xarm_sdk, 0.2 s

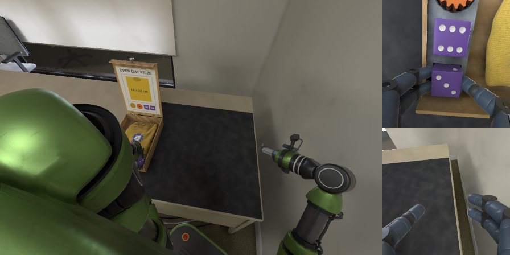R 563 -31 284, 69 33 -64, 43 -90 0, 62, tips 0 -40 145, 12 39 147, -12 39 147. L 256 499 45, 0 0 -100, 90 43 0, 35, tips 0 27 145, 12 -26 146, -12 -25 146. Base. Head 35 52. Camera 94 44 842, 51 36 -78, 58 -81 0
right.set_servo_cartesian([563.2, -31.4, 283.7, -179.9, -49.8, 25.6])
right.set_gripper_position(417)
right.move_thumb(0.0, -40.2, 145.4)
right.move_index(11.5, 38.9, 146.8)
right.move_middle(-11.5, 38.6, 146.5)
left.set_servo_cartesian([256.0, 498.7, 44.7, -180.0, -0.1, 115.3])
left.set_gripper_position(237)
left.move_thumb(0.0, 26.7, 145.1)
left.move_index(11.5, -25.8, 146.0)
left.move_middle(-11.5, -25.5, 146.0)
base.move(0.0, 0.0, 0.0)
head.move(35.4, 51.6)

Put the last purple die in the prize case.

right.set_servo_cartesian([563.2, -31.3, 283.7, -179.9, -49.8, 25.6])
right.set_gripper_position(419)
right.move_thumb(0.0, -40.2, 145.7)
right.move_index(11.5, 39.3, 146.9)
right.move_middle(-11.5, 39.0, 146.6)
left.set_servo_cartesian([256.2, 499.1, 45.6, -179.9, -0.4, 115.6])
left.set_gripper_position(243)
left.move_thumb(0.0, 27.6, 145.1)
left.move_index(11.5, -26.8, 146.0)
left.move_middle(-11.5, -26.4, 146.0)
head.move(35.3, 51.6)
